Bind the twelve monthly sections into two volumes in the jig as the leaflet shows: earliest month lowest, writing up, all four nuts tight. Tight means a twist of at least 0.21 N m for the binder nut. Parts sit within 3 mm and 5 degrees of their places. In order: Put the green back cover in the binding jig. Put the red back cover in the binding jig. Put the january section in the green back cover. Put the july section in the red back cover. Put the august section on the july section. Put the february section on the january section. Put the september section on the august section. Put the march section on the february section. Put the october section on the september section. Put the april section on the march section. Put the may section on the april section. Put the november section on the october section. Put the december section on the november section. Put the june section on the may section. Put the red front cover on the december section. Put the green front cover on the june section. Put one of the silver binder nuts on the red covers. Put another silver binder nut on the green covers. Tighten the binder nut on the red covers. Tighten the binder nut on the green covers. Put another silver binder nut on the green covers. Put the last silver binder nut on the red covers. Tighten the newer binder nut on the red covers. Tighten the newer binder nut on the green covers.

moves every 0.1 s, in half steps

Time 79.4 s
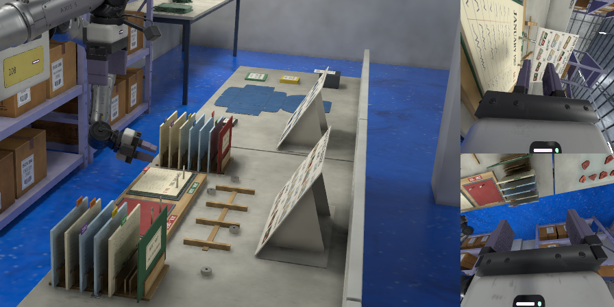C519 R445582592500600500481500402094e390559535 L452684770595531504531405494025e399608821

L576456506514476523500
L574458506516478525500
L571460511516482527500
L567464521514488529500
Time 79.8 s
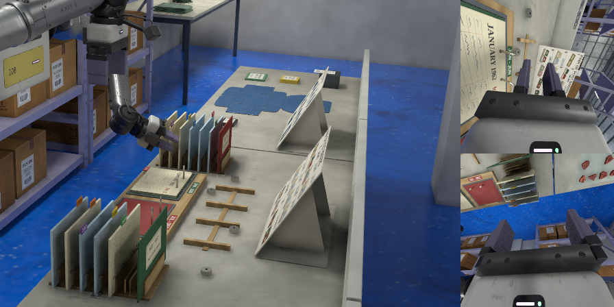C519 R445582591500600500481500402094e390559535 L468675771585547523550414490025e404603821

R500500500 L560468533510494531500
L553472538507498535500
L551474542507500537500
L549474544507500537500
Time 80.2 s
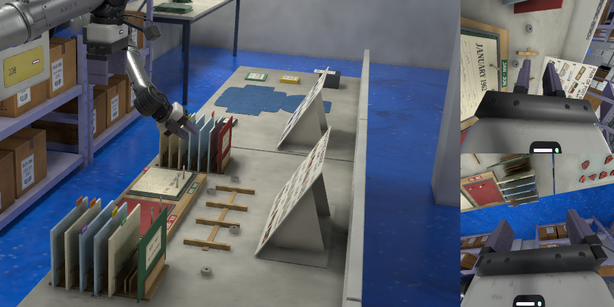C519 R445582592500600500481500402094e390559535 L479669778573563528567427487025e407595822

L547474544505500537500
L547474546505502537500
L547476548505502537500
L542476549503502536500
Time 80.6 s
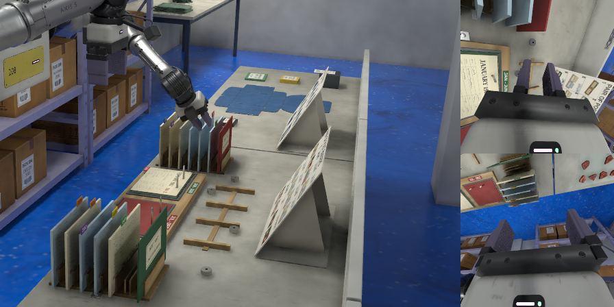C519 R445582591500600500481500402094e390559535 L490663789551580531586451484025e409591822

L530480558497504536500
L517484569493504536500
L502490582487506533500
L489496587482506531500
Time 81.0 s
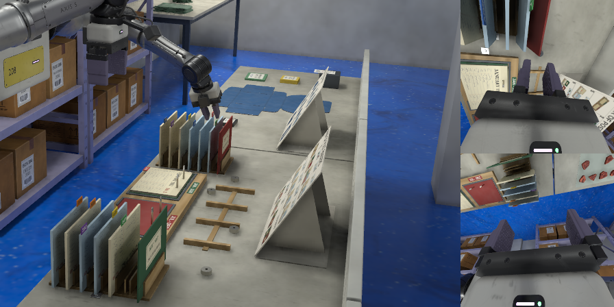C519 R445582591500600500481500402094e390559535 L494659804530592525595474482025e410588822

L483498593480504529500
L481498591478504528500
L484502585478504526500
L484510579480502525500
